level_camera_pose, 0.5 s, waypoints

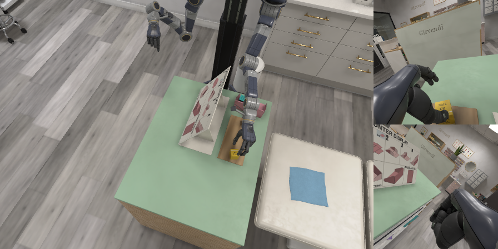R -156 993 1118, 3 91 -42, 6 -42 -90, 0, tips 21 44 81, 18 48 125, 6 43 74, -10 41 66, -23 39 60. L 278 1109 529, -36 83 -42, -19 37 91, 65, tips 15 -7 124, 24 -87 125, 7 -87 125, -10 -41 66, -22 -39 60. Base. Camera 1209, 1 86 52, 100 -2 0
R461748530503591458506458410000t500500500i500500500m500500500r500500500l500500500 L569777382464583458481537591065t500500500i500500500m500500500r500500500l500500500 B500500500

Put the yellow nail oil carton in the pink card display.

Rt501501500i500501500 L569793382463583459482537591065i500501500
